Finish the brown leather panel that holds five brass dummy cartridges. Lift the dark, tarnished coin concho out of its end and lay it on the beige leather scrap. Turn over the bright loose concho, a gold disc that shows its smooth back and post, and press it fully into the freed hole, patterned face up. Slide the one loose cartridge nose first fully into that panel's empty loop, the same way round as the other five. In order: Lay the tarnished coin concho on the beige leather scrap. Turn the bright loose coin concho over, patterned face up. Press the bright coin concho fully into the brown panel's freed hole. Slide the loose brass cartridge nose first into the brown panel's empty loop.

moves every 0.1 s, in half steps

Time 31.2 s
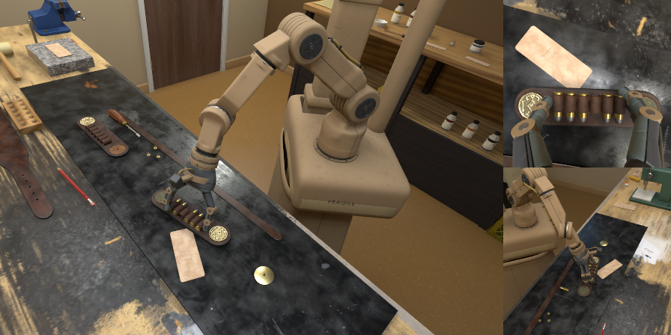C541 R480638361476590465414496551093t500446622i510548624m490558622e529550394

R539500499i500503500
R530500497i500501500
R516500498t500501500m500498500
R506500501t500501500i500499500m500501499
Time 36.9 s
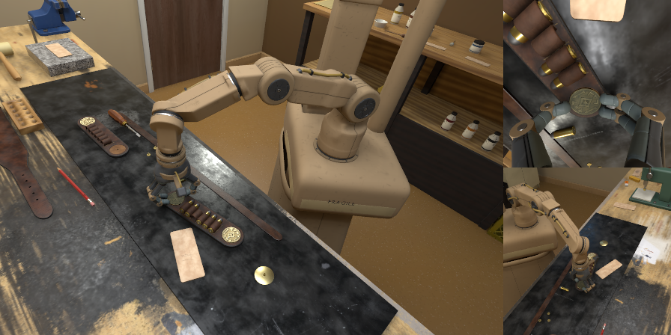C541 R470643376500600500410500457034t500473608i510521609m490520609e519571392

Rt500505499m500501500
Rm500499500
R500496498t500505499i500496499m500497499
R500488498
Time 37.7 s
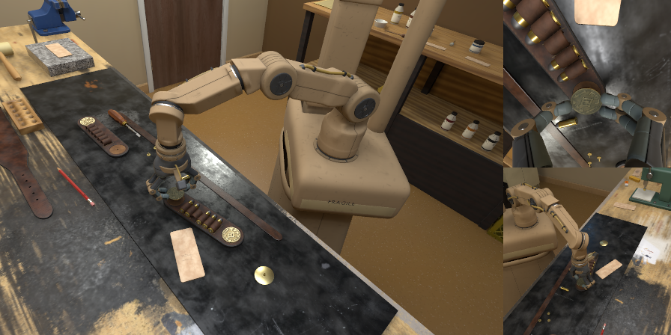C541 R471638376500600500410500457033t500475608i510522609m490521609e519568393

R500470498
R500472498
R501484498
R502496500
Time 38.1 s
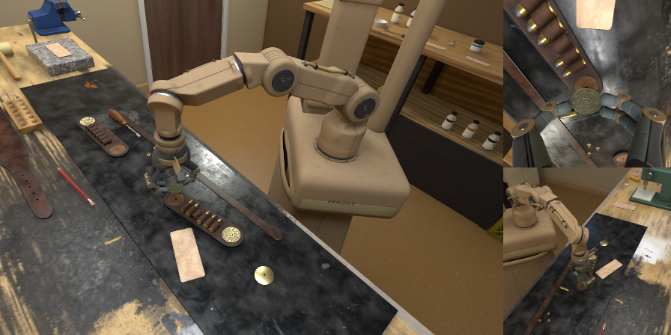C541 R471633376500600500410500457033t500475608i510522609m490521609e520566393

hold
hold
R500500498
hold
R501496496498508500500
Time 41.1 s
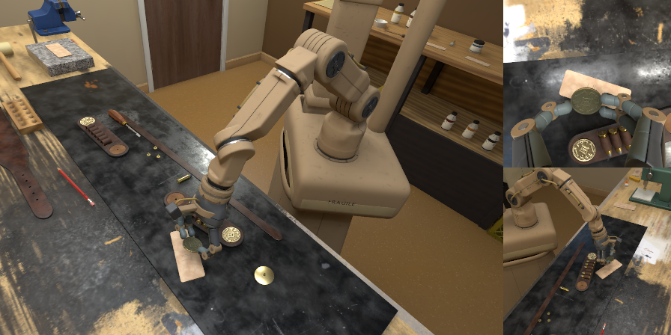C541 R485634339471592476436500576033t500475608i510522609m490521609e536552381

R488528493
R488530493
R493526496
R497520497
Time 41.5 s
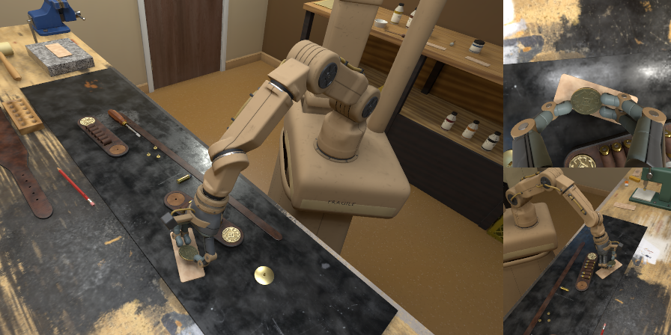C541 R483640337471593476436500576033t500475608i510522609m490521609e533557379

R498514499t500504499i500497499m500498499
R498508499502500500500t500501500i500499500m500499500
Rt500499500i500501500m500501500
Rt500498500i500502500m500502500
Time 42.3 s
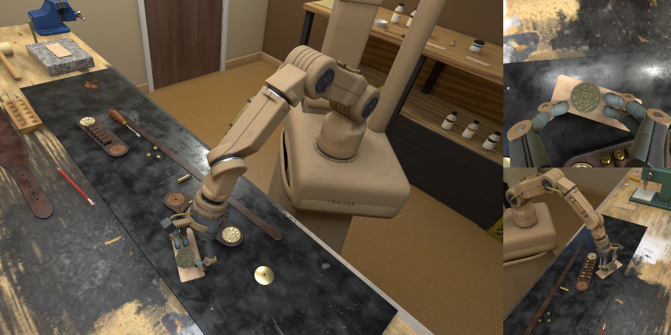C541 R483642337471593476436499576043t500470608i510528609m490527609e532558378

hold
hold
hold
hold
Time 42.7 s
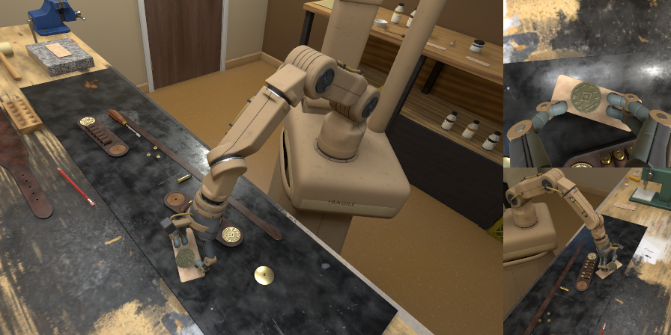C541 R483642337471593476436499576046t500469608i510529609m490529609e532558378

hold
hold
hold
hold
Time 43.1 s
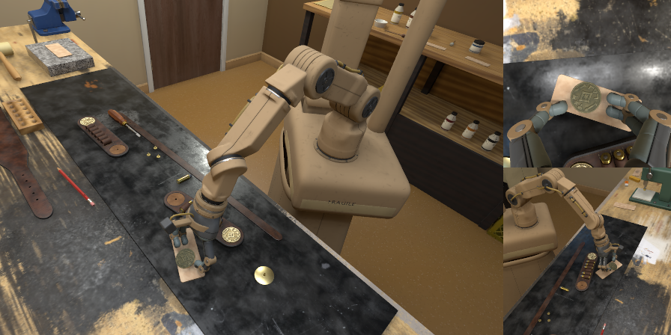C541 R483642337471593476436499576046t500469608i510530609m490530609e532558378

hold
hold
hold
hold
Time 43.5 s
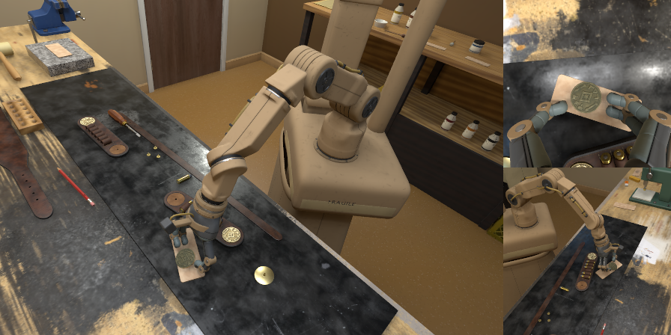C541 R483642337471593476436499576046t500469608i510530609m490530609e532558378

hold
hold
hold
hold
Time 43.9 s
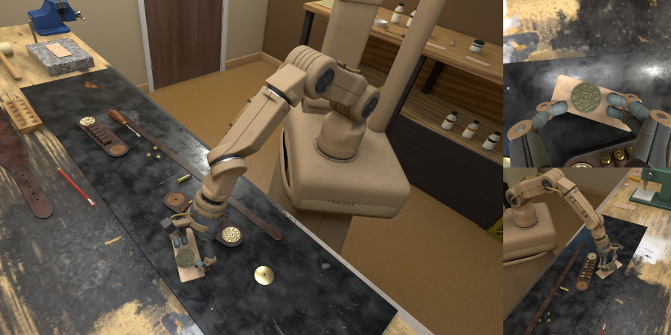C541 R483642337471593476436499576046t500469608i510530609m490530609e532558378

hold
hold
hold
hold
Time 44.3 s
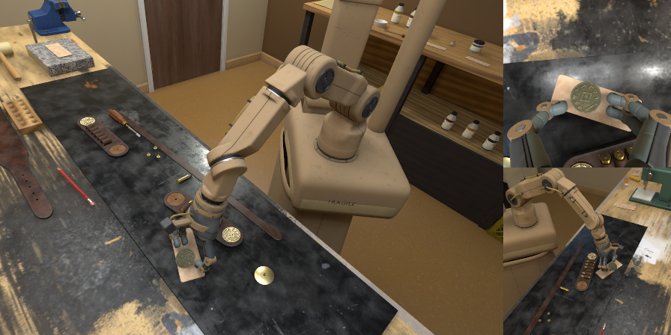C541 R483642337471593476436499576046t500469608i510530609m490530609e532558378

hold
hold
hold
hold
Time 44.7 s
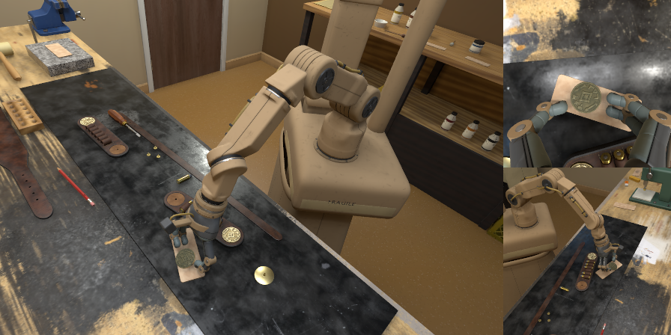C541 R483642337471593476436499576046t500469608i510530609m490530609e532558378

hold
hold
hold
hold
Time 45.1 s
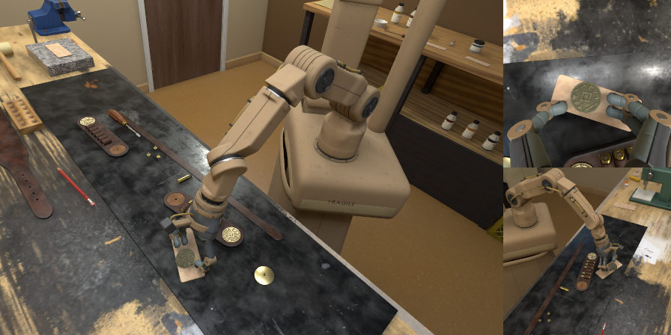C541 R483642337471593476436499576046t500469608i510530609m490530609e532558378

R506482499502492500500
R512466497505484497500
R519464495509476496500
R525468492511470495500
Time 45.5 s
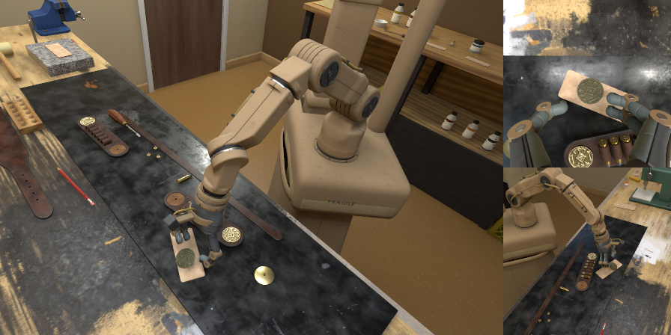C541 R485637337474594477429498571046t500469608i510530609m490530609e534555379

R535474490511466495500
R543480490511466495500
R547484489513466495500
R551488488513466495500
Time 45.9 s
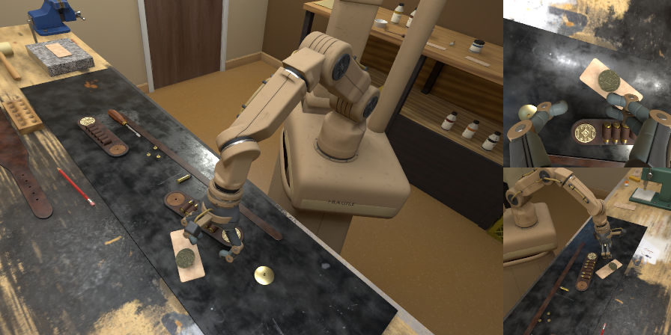C541 R493632335483596480414495551046t500469608i510530609m490530609e538552379

R555494487511466495500
R555498487511466495500
R555504487513466495500
R553506488513466493500
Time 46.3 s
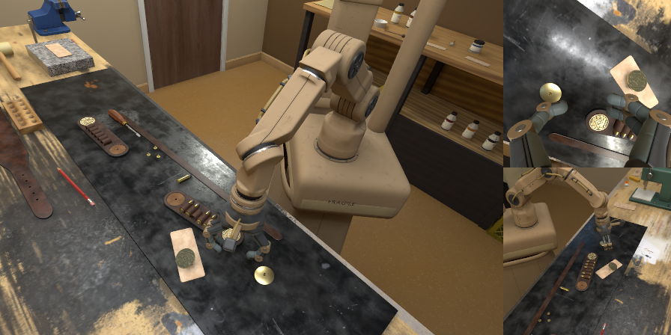C541 R507631333491599487403494523046t500469608i510530609m490530609e542550376

R551510488513466493500
R545514490513466495500
R539520491511466495500
R533522492511466493500
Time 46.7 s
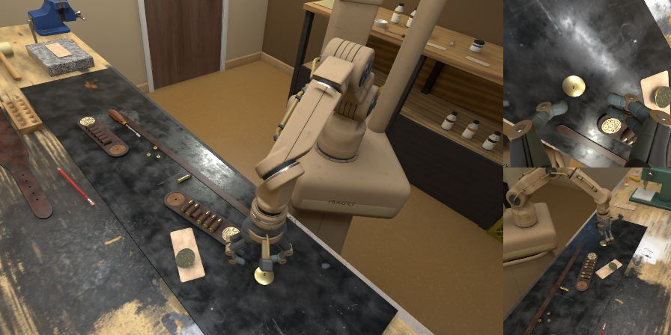C541 R517634330497600494400497496046t500469608i510530609m490530609e545552372

R523526495511472495500
R513526495507478496500
R505516497503488497500
hold
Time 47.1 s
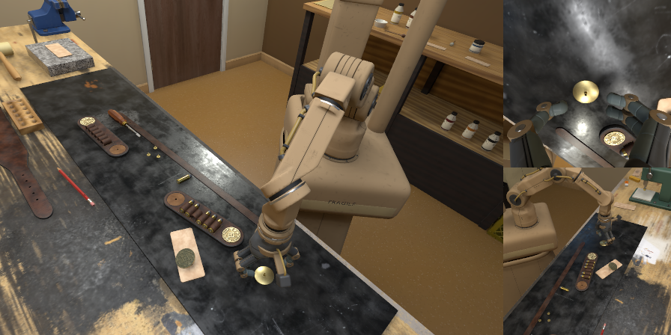C541 R521639330500600500402500479046t500469608i510530609m490530609e545556369

hold
hold
hold
R500514498
R501524498
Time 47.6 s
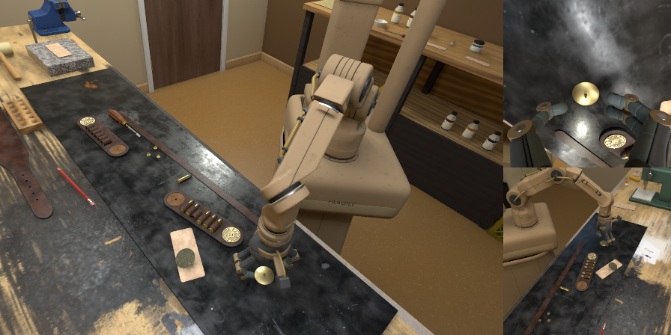C541 R521640330500600500402500480046t500469608i510530609m490530609e545556369

R502526500
R500520500
R500516500
R500512500
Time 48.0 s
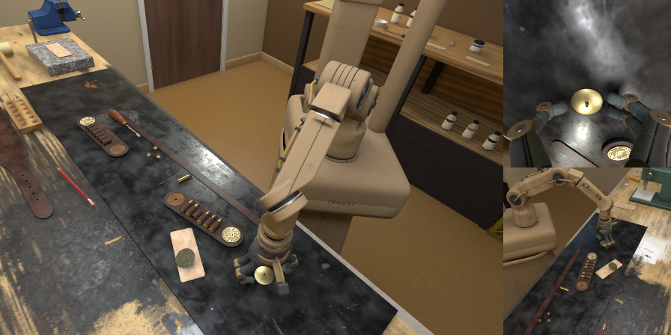C541 R522645330500600500402500480046t500469608i510530609m490530609e545559367

R498508500
hold
hold
Rt500505500i500498501m500498501
R498502499500500500500t500507500i500495501m500495501
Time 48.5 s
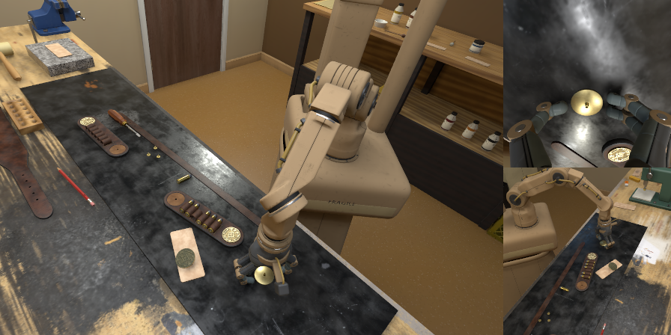C541 R522645330500600500402500480046t500470608i510529609m490529609e545559367

hold
R500504500i500495500m500495500
Ri500495500m500495500
Rt500501500i500495500m500495500
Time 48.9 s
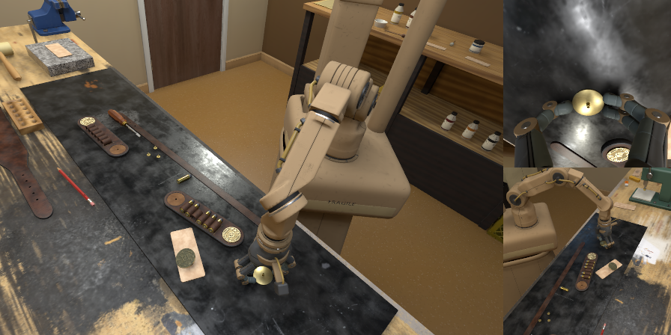C541 R521645330500600500402500480035t500476608i510525609m490524609e545559367

Rt500496500i500498500m500495500
Rt500498500m500499500
Rt500501499m500499499
Rt500503499i500498499m500499499
R500502500t500504500i500497500m500497500
R500496500t500503500
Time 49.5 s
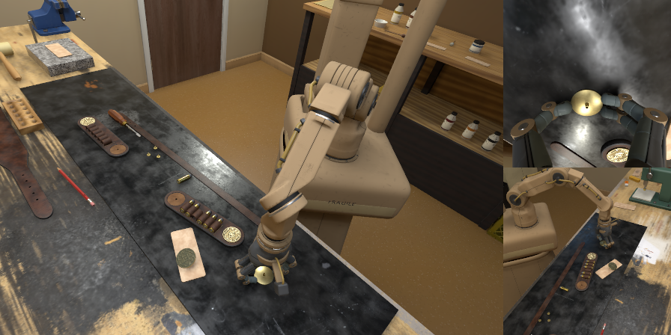C541 R522645330500600500402500480034t500475608i510523609m490523609e545559367

R500488500
R500482498t500504499i500496499m500496499
R500482500i500496499
R498488500
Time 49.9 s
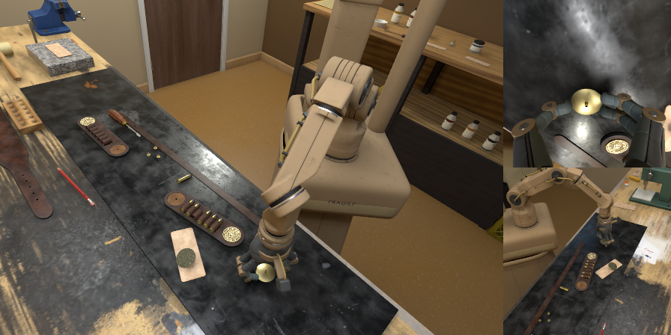C541 R522642330500600500402500480033t500475608i510522609m490522609e545557368

hold
hold
hold
R501492504491498498500
R504484509481496496500
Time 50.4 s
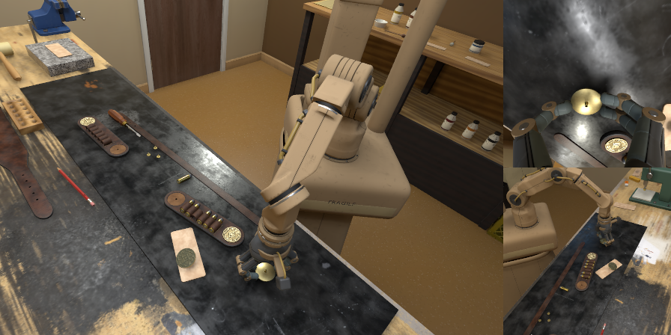C541 R522641330501600497402500479033t500475608i510522609m490522609e545555369

R507482513474496494500
R506486517470496493500
R507490521467494491500
R509490522465494492500
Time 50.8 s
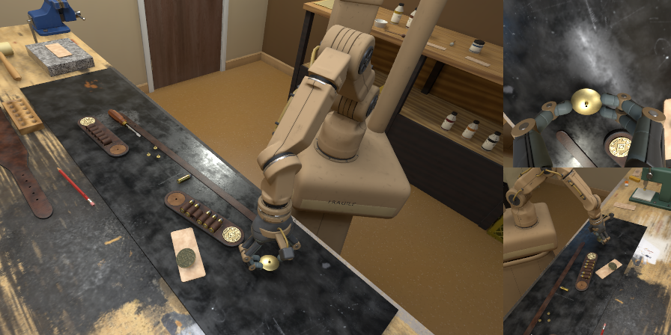C541 R523638333505597478403500476033t500475608i510522609m490522609e545547378

R510492524465496492500
R510492526468494493500
R513494528468494493500
R515496529465494492500
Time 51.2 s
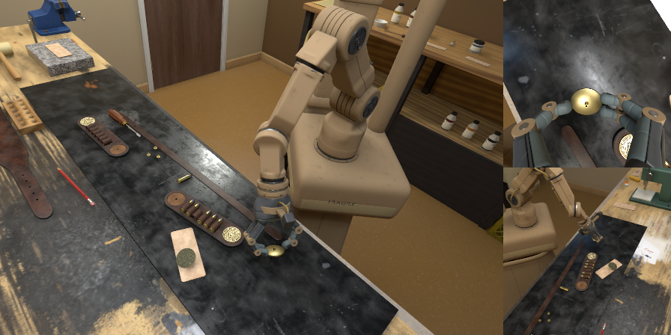C541 R526636339513587452404499472033t500475608i510522609m490522609e542543386

R513496530465494492500
R513498528466494494500
R513500528466494494500
R513500530466494494500
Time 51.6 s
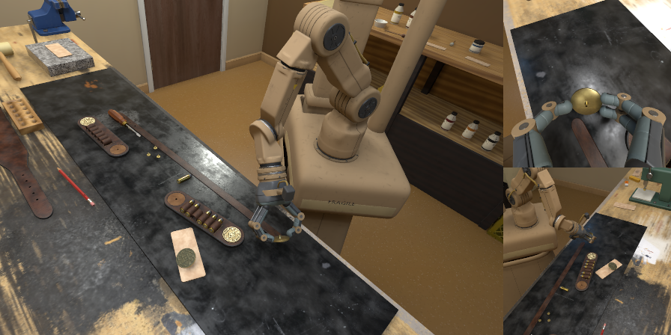C541 R530635345519570431405496469033t500475608i510522609m490522609e535545393

R515502529466494494500
R515504529466492494500
R515504527466492494500
R512504526466494494500
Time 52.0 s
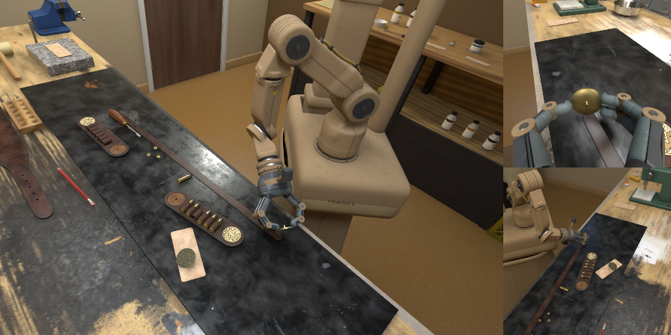C541 R533634351525551418406493467033t500475608i510522609m490522609e524554400

R511506522468494493500
R511508520468494493500
R510508518466494494500
R510510516468494493500
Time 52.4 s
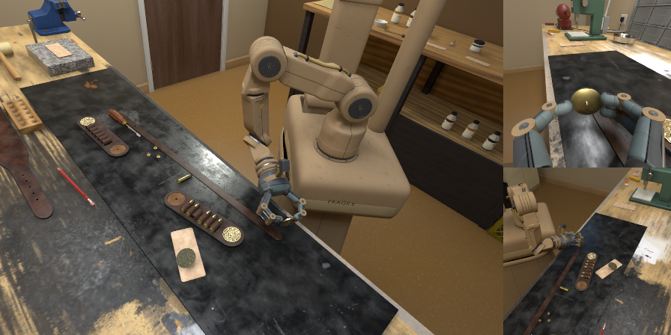C541 R535635357531524408407488466033t500475608i510522609m490522609e516569409

R507514513476496495500
R506516509485498497500
R503510503493498497500
R500504500
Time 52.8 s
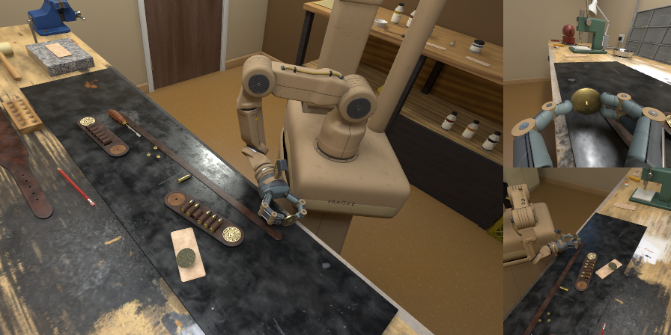C541 R537638359534510406407486465033t500475608i510522609m490522609e514579412

hold
hold
R500506498t500506498i500495499m500496499
R500512500i500495498m500495498
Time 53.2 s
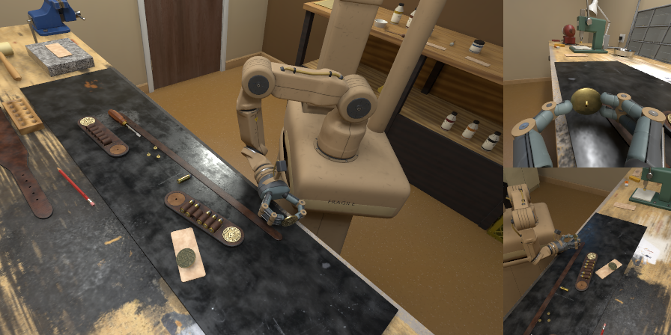C541 R537639359534510406407486465033t500475609i510522609m490522609e514579412

R497512505t500507497
R496510507
R495506513
R492502520t500505498i500496499m500496499
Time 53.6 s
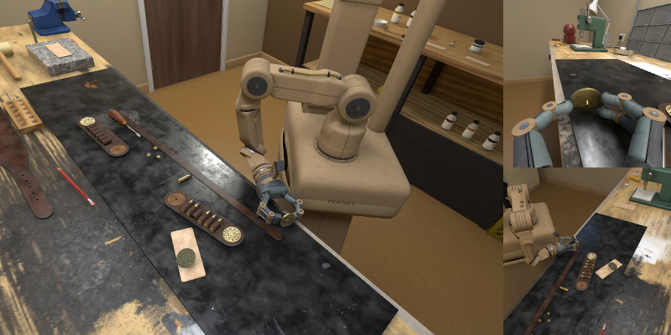C541 R536640362534510406407486465031t500476608i510523610m490519608e514581415

R489500525t500501499i500498499m500500501
R487498525t500498501i500499500m500504502
R489496525t500495501i500504500m500507501
R491492523t500494501i500506500m500508500
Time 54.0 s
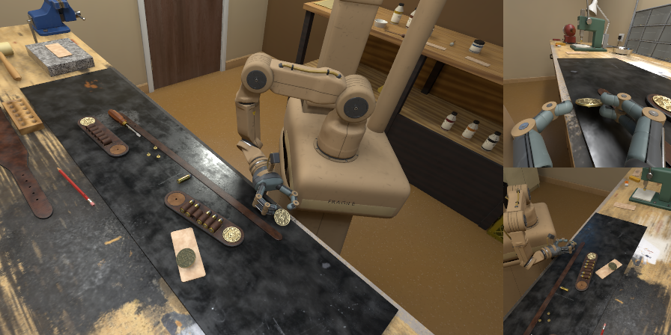C541 R534640368534510406407486465034t500474608i510523609m490523609e514581421

R492488518t500491502i500510502m500511502
R495486513t500492503i500510503m500510503
R497490507t500494503i500507503
hold
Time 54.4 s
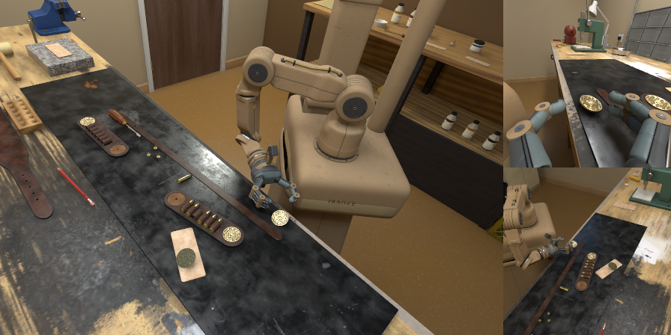C541 R533637371534511406407486465053t500466611i510533612m490533612e515578424

hold
hold
hold
hold
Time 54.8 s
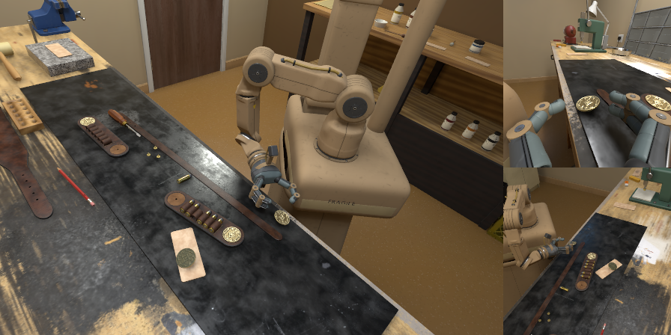C541 R533637371534510406407486465054t500465612i510533612m490533612e515578424

hold
hold
hold
hold
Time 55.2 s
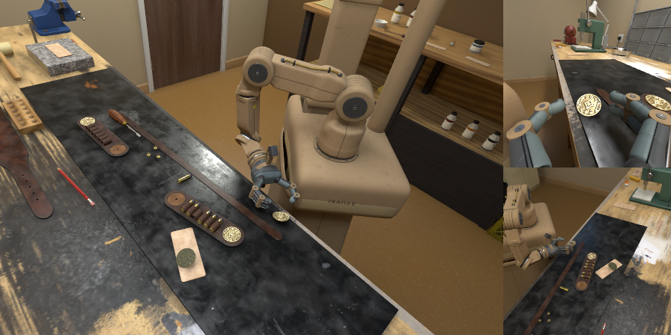C541 R533637371534510406407486465054t500465612i510533612m490533612e515578424

hold
hold
hold
hold
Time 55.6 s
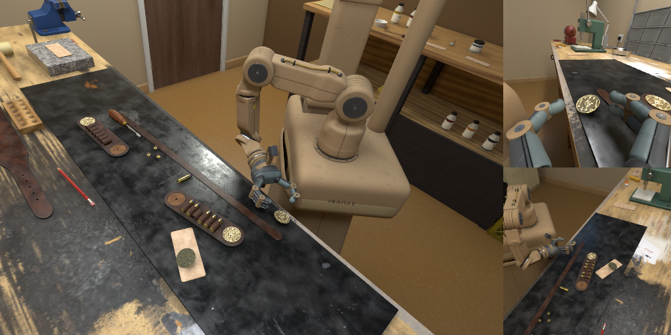C541 R533637371534510406407486465054t500465612i510533612m490533612e515578424

hold
hold
hold
hold
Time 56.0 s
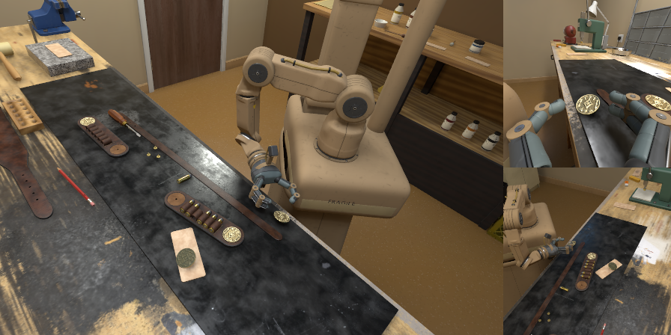C541 R533637371534510406407486465054t500465612i510533612m490533612e515578424

hold
hold
hold
hold
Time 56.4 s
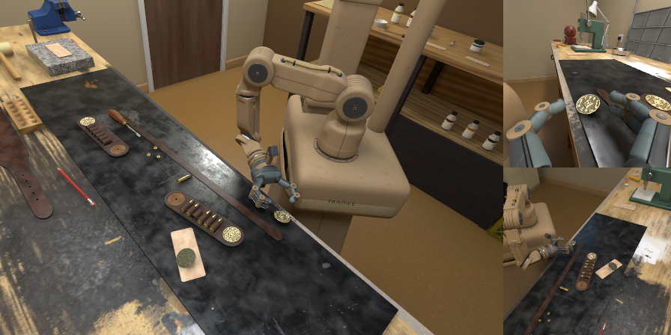C541 R533637371534510406407486465054t500465612i510533612m490533612e515578424

hold
hold
hold
hold
